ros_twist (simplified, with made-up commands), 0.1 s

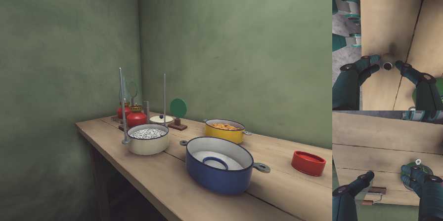R 375 -361 943, -1 0 -100, 0 100 0, 56, tips 0 -37 145, 12 36 146, -12 36 146. L 323 -114 810, 2 1 -100, 100 -7 1, 32, tips 0 25 145, 12 -24 147, -12 -25 147. Base. Camera 175 50 965, 83 52 -20, 54 -84 0

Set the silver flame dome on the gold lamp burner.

right_twist: {linear: {x: 0.000, y: 0.000, z: 0.000}, angular: {x: 0.00, y: 0.00, z: 0.00}}
right_gripper: {position: 0.056}
right_thumb: {thumb_x: 0.000, thumb_y: 0.000, thumb_z: 0.000}
right_index: {index_x: 0.000, index_y: 0.000, index_z: 0.000}
right_middle: {middle_x: 0.000, middle_y: 0.000, middle_z: 0.000}
left_twist: {linear: {x: 0.000, y: 0.000, z: 0.000}, angular: {x: 0.00, y: 0.00, z: 0.00}}
left_gripper: {position: 0.024}
left_thumb: {thumb_x: 0.000, thumb_y: -0.035, thumb_z: -0.004}
left_index: {index_x: 0.000, index_y: 0.030, index_z: -0.003}
left_middle: {middle_x: 0.000, middle_y: 0.021, middle_z: -0.003}
cmd_vel: {linear: {x: 0.000, y: 0.000}, angular: {z: 0.00}}
